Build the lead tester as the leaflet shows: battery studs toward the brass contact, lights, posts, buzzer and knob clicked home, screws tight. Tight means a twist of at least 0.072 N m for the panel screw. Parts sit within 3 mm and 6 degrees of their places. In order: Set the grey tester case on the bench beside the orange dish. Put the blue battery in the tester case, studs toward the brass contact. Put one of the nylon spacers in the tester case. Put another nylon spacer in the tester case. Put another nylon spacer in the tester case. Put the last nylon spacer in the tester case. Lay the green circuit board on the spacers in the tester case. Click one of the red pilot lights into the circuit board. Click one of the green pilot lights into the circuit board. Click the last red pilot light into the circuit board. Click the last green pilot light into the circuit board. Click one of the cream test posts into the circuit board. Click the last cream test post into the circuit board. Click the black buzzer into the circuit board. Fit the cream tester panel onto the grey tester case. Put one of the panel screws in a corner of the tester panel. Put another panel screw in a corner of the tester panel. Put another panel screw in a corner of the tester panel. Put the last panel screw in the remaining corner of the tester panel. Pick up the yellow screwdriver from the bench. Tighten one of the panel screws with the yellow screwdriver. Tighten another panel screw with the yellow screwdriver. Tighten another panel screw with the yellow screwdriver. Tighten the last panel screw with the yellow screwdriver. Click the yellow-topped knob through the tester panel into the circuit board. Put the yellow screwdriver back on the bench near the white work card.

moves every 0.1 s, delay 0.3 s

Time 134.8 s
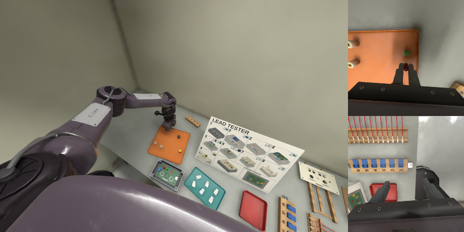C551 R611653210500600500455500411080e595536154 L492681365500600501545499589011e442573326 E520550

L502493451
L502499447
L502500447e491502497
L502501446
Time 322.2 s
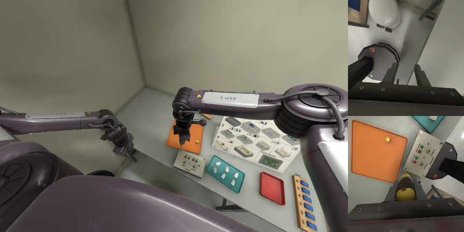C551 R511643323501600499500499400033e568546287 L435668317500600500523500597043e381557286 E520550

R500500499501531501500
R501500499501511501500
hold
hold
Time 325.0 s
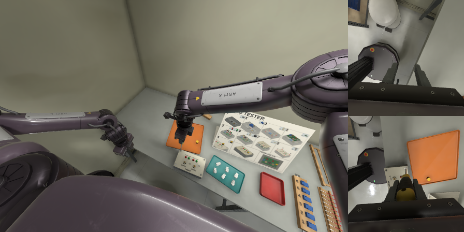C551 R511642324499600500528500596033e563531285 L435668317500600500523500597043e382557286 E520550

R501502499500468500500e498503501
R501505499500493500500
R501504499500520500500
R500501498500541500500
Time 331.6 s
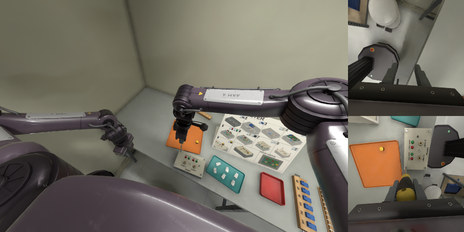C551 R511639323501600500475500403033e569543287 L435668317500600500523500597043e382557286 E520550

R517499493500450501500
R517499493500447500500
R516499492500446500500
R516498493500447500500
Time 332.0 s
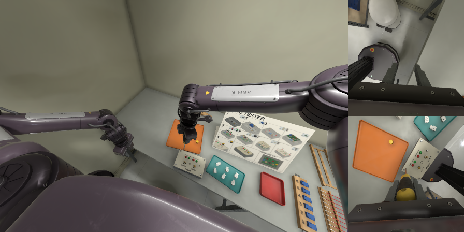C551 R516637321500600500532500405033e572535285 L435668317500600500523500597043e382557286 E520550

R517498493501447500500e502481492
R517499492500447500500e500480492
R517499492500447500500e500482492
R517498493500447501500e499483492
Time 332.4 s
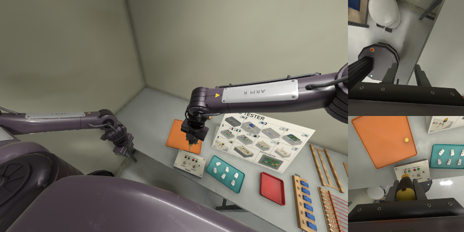C551 R523636319500600500591500459033e575528281 L435668317500600500523500597043e381557286 E520550

R517498493500447501500e502486492
R516499493500447500500e509496495
R516499493500446500500e516504496
R517499493500447500500e519506496
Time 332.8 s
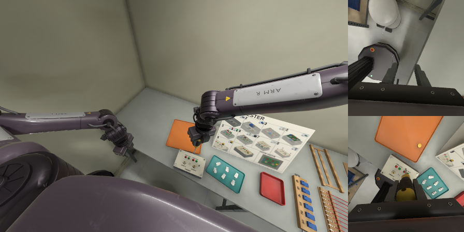C551 R531636316500600500592500539033e576519277 L435668317500600500523500597043e381557286 E520550

R517499493500447500500e517504495
R516499492500447500500e517505494
R516499492500448500500e516504494
R514498493500451500500e514503494
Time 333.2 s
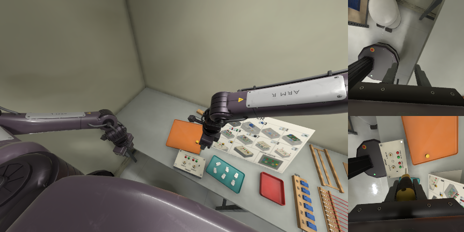C551 R538636313500600500534500594033e582519275 L435668317500600500523500597043e381557286 E520550

R512499495500460500500
R509501495500470500500
R506502497500481500500
R504503498500492500500
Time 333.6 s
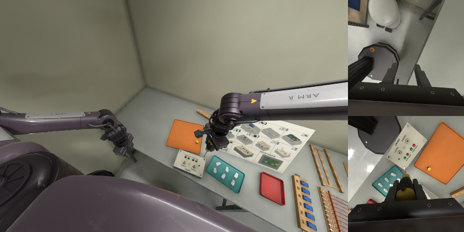C551 R544636311500600500460500592033e589520272 L435668317500600500523500597043e381557286 E520550

R502502498501497500500
hold
R501499499500500500500
hold
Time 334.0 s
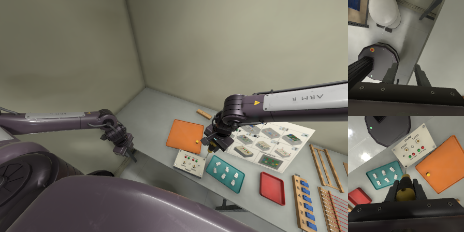C551 R546637310500600500439500579033e590519271 L435668317500600500523500597043e381557286 E520550

hold
R498501498500500501500
R497503497500499501500
R498506497500498501500
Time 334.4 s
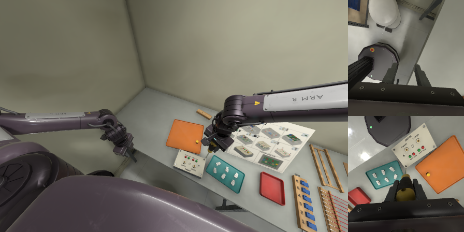C551 R547637310500600500438500579033e590519271 L435668317500600500523500597043e381557286 E520550

R499507498
R501507499
R501506498
R500505498
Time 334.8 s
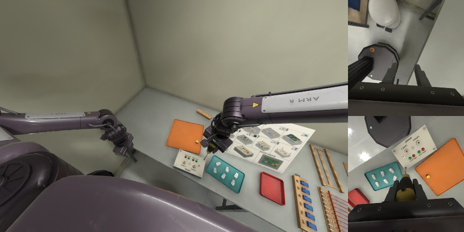C551 R545640309499600500437499578033e590520271 L435668317500600500523500597043e381557286 E520550

R500504498500503500500
R500502499500523500500e511516502
R500501498500545500500
R501501499500554501500
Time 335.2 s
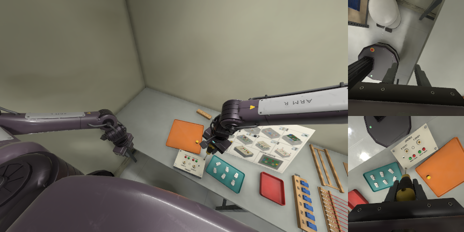C551 R545642310499600500439500579033e589522273 L435668317500600500523500597043e381557286 E520550

R501501499500556501500
R501501499500556501500
R501501499500556501500
R500501499500556501500
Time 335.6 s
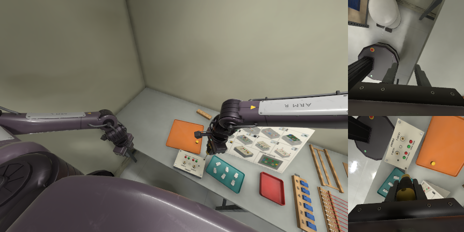C551 R545643310500600500510500600033e595531273 L435668317500600500523500597043e381557286 E520550

R500501498501556500500
R500501499501556500500
R501501499500556501500e503512500
R501501499500556501500e502508500
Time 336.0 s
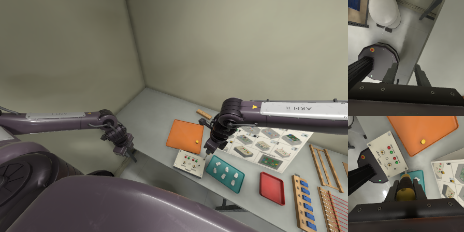C551 R546643310500600500575500566033e598536272 L435668317500600500523500597043e381557286 E520550

R501501499501556501500
R500501499500556501500e502511500
R500501499500556500500
R500501499500556500500e502508500
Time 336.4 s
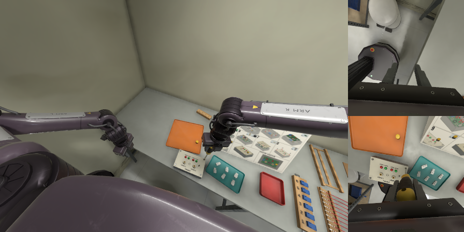C551 R546643309501600500599499487033e600541272 L435668317500600500523500597043e381557286 E520550

R501501499501556501500e500502500
R501501499501556501500e498501501
R500501499500556500500e499501501
R500501499500556500500e499501501
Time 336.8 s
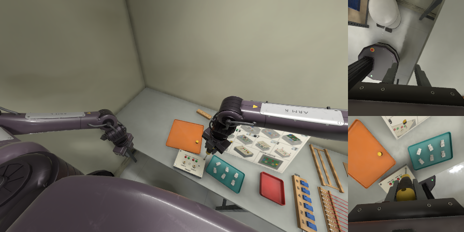C551 R546643309501600500555499417033e601545272 L435668317500600500523500597043e381557286 E520550

R501501499500556500500e501504500
R501501499500556501500e500502500
R501501499500552501500e499499500
R500501498500532500500
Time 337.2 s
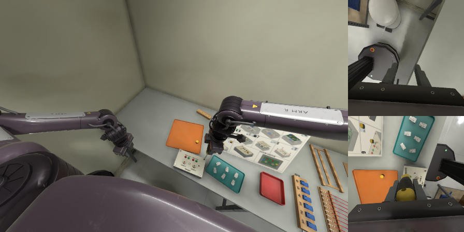C551 R546643309501600499473499404033e601545272 L435668317500600500523500597043e381557286 E520550

R500501498501511500500
hold
hold
R501498499
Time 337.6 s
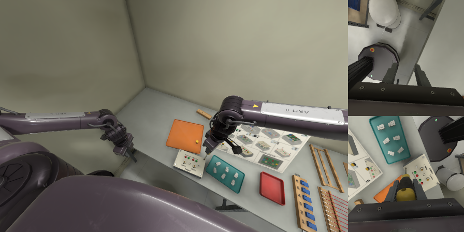C551 R545642309500600499423500437033e602545272 L435668317500600500523500597043e381557286 E520550

R501495499500496500500
R501495499500476500500
R500497498500455500500
R500498498500446500500e495487502
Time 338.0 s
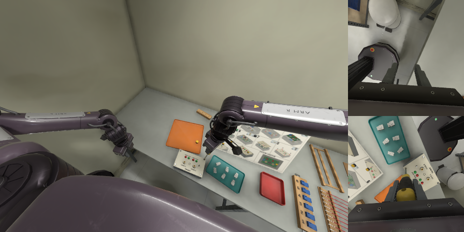C551 R546642309500600499424500435033e602544271 L435668317500600500523500597043e381557286 E520550

R501498499501445500500
R501499499501445500500e493486502
R501500499500445500500
R501499499500445500500
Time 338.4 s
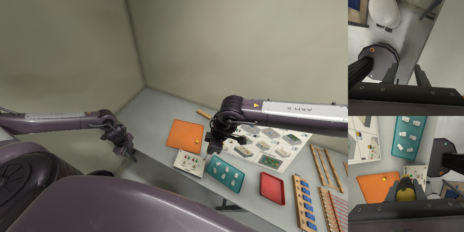C551 R546641309501600499480499402033e600541272 L435668317500600500523500597043e381557286 E520550

R500499499501444500500e492485501
R500499499501444500500
R501499498500445500500
R500499498500445500500e490486501
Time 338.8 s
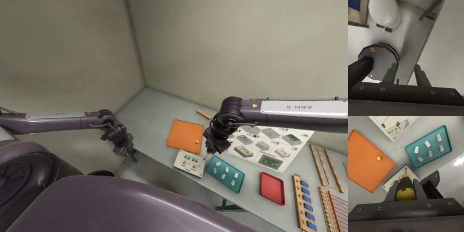C551 R546641309501600500560500420033e598535272 L435668317500600500523500597043e381557286 E520550

R500499499500445500500
R501499499500445500500e496493500
R501499498500444501500
R501499499501444501500e503502499
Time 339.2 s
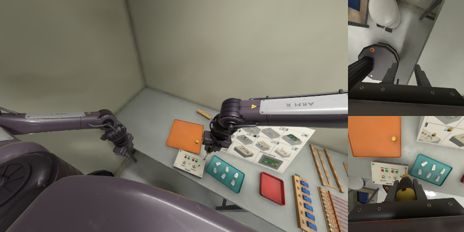C551 R545641309501600501600499493033e594528272 L435668317500600500523500597043e381557286 E520550

R501499499501445500500e501504501
R501500498500445500500e500502501
R500499499500445500500e500503501
R500499499500445500500e499501501
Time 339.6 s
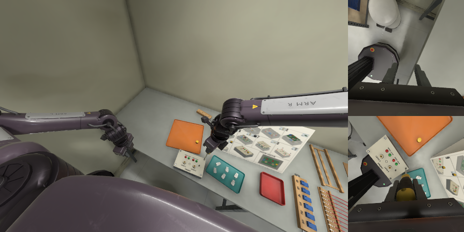C551 R546641309499600501570500571033e593526272 L435668317500600500523500597043e381557286 E520550

R500499498500444500500e499500501
R500499498501444500500e498499501
R501500499501448500500
R501503499500469500500
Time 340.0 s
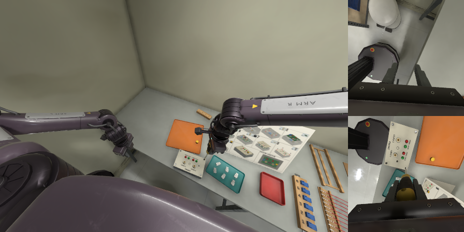C551 R546641309499600500493500600033e593526272 L435668317500600500523500597043e381557286 E520550

R500505498499494500500
R500504498500522500500
R501501499500545500500
R501501499500554501500
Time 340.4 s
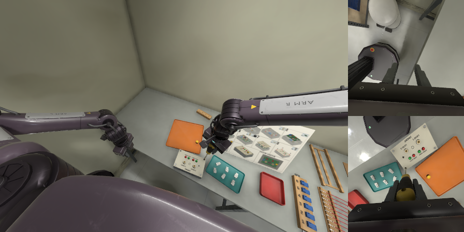C551 R545642310499600500438500578033e592525273 L435668317500600500523500597043e381557286 E520550

R501501499500556501500
R501501499500557501500
R501501499500557501500e506514500
R500501498500556500500
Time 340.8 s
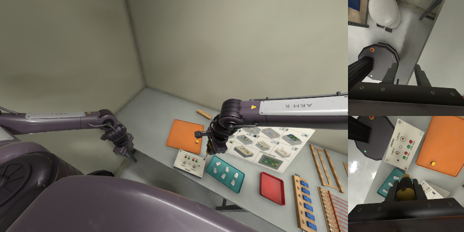C551 R545643310500600500498500600033e595530273 L435668317500600500523500597043e381557286 E520550

R500501498500556500500
R501501499500557501500
R501501499500557501500e505512499
R501501499500557501500e502508500
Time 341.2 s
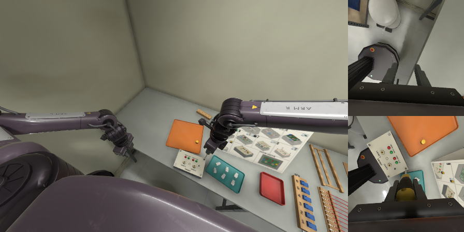C551 R545643310501600501581499558033e599538272 L435668317500600500523500597043e381557286 E520550

R500501498500556500500
R500501499500556500500
R500501499500557500500
R501501499500557501500e501507500
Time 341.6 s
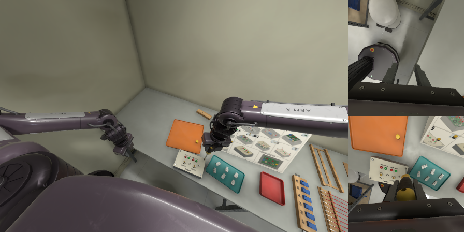C551 R546643310501600500599500487033e600541272 L435668317500600500523500597043e381557286 E520550

R501501498501556501500e499498500
R500501498501557500500
R500501499500557500500e499500501
R501501499500556501500
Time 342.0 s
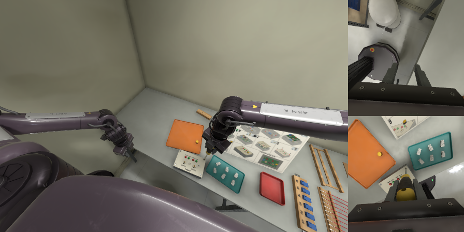C551 R546643310501600500555499417033e601545272 L435668317500600500523500597043e381557286 E520550

R501501499500556500500e501501500
R501501499500557500500e499501501
R501501499500553500500e501502500
R501501499501532500500e500500500
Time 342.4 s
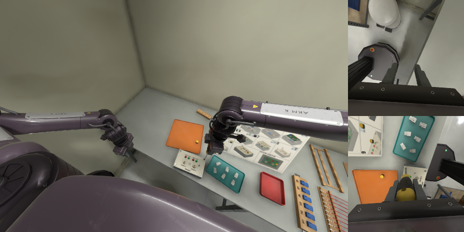C551 R546643309501600499473499404033e602545272 L435668317500600500523500597043e381557286 E520550

R501501499501511500500
hold
hold
R501498499
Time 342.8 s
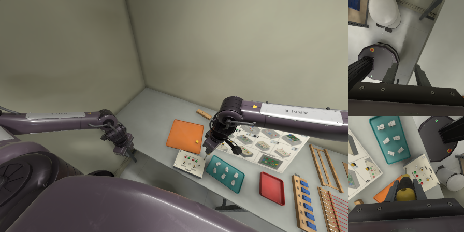C551 R546643309500600499423500436033e602545272 L435668317500600500523500597043e381557286 E520550

R501495499500496500500
R501495499500476500500
R500497498501455500500e496487501
R500498498501447500500
R501498499500445500500
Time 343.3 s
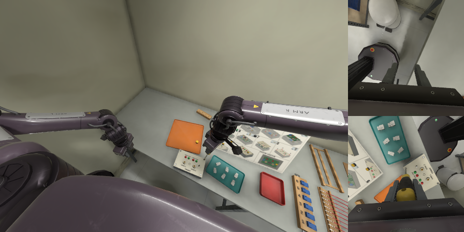C551 R546642309500600499424500435033e602545271 L435668317500600500523500597043e381557286 E520550

R501499499500445500500e494488502
R501500499500445500500
R501499499501444500500e491485502
R500499499501444500500
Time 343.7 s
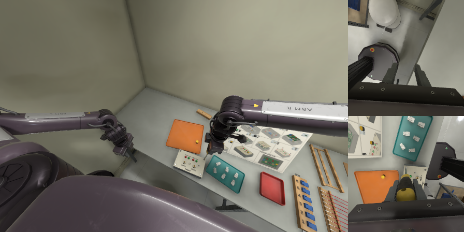C551 R546641309501600499501499400033e599538272 L435668317500600500523500597043e381557286 E520550

R500499498500445500500
R501499498500445500500e491487501
R501499499500445500500
R501499499500445500500
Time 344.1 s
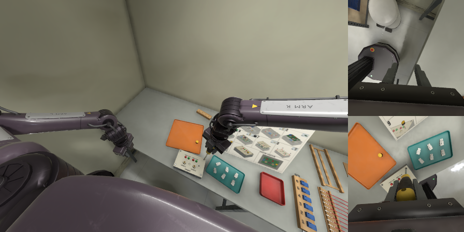C551 R545642309501600501569500428033e597533272 L435668317500600500523500597043e381557286 E520550

R500499498500444501500e495493500
R500499499501444501500e497496500
R501499499501445500500e501501500
R501499498501445500500e501501500
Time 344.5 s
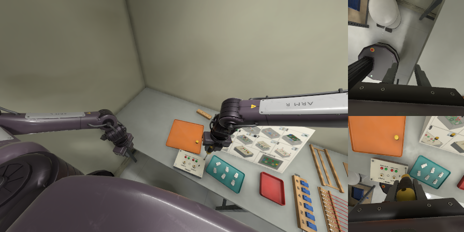C551 R546641310501600501599499515033e593526272 L435668317500600500523500597043e381557286 E520550

R501499498500445500500e500502501
R500499499500445500500e501503501
R500500499500444500500e499501501
R500500499500444500500e500503501
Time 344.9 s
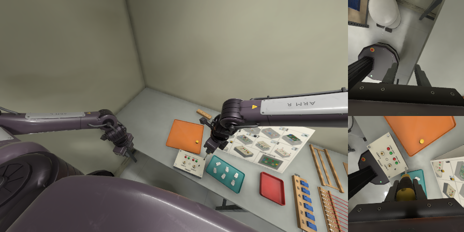C551 R546641309499600501562499578033e593526272 L435668317500600500523500597043e381557286 E520550

R501499498500444500500
R501499498500449500500
R500502499500468500500
R500506499500493500500
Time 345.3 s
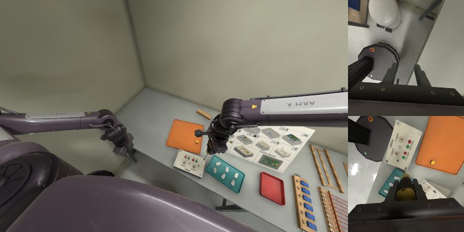C551 R545641310499600500482500598033e593527272 L435668317500600500523500597043e381557286 E520550

R501504499500522500500
R501501498500545500500
R501501498500555501500
R501501498500557501500
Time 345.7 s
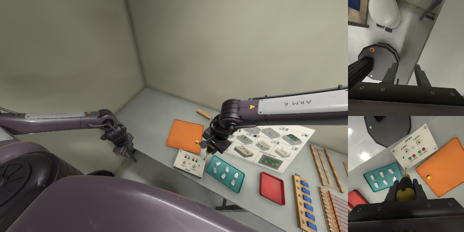C551 R545643310499600500439500579033e591525273 L435668317500600500523500597043e381557286 E520550

R501501499500556500500
R501501499500556500500
R501501499500557500500
R501501498500557501500e505514500
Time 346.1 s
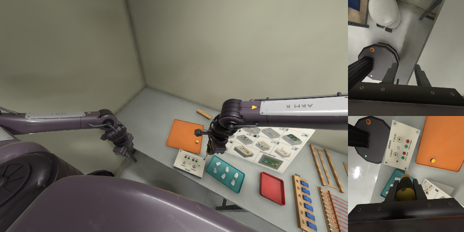C551 R545643310499600501510500600033e596531272 L435668317500600500523500597043e381557286 E520550

R501501498500557501500
R500501498500556500500e504511500
R500501499500556500500e501508501
R500501499500557500500
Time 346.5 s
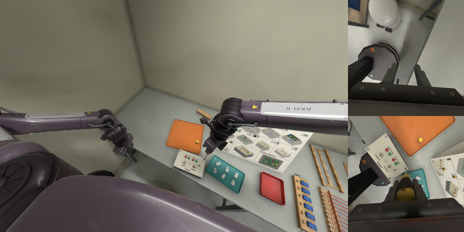C551 R546643310500600501581500558033e599538272 L435668317500600500523500597043e381557286 E520550

R500501499500557501500
R501501499500556501500
R501501498500556501500e501507500
R500501498501557500500e499500501
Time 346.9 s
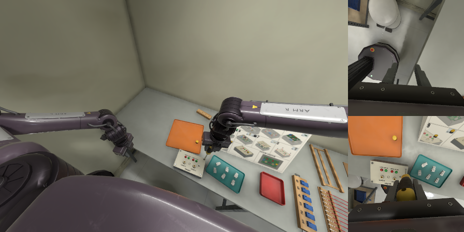C551 R546643310501600500597499476033e600542272 L435668317500600500523500597043e381557286 E520550

R500501498500557500500e499502501
R500501499500557500500e499500501
R500501499500556501500
R501501499500556501500e500500500
